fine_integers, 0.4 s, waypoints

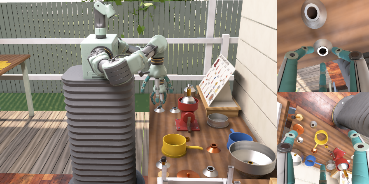R 338 -331 351, 0 0 -100, 0 100 0, 142, tips 0 -82 147, 71 41 147, -71 41 147. L 372 229 53, 0 0 -100, 20 -98 0, 56, tips 0 36 147, 32 -18 147, -31 -18 147. Base. Camera 301 -1629 861, -4 93 -36, 100 4 -1
33789,-33147,35091,19,31386,-2,14210,0,-8182,14668,7069,4081,14674,-7071,4080,14674,37166,22881,5335,31253,3177,16,5602,0,3588,14661,3166,-1793,14708,-3083,-1811,14692,0,0,0

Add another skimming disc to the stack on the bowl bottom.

33779,-33161,35091,20,31385,10,14210,0,-8180,14669,7067,4080,14675,-7068,4079,14675,37158,22842,2818,31259,3180,18,4115,0,2795,14659,2373,-1361,14709,-2333,-1340,14693,3,3,1
